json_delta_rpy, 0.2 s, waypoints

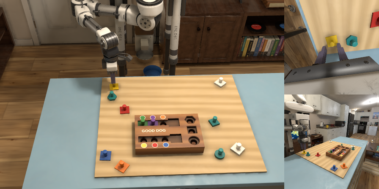R 462 -183 69, -1 0 -100, 100 8 -1, 34. Base. Camera 1606 -74 1093, -71 2 -71, 3 100 0

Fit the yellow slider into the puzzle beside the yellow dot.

{"arm": {"position": {"x": 1.1, "y": 2.0, "z": -15.0}, "rotation": {"roll": 0.0, "pitch": 0.0, "yaw": 1.0}, "grip": 0.26}, "base": {"forward": -0.1, "left": -0.1, "turn_left": 0.0}}
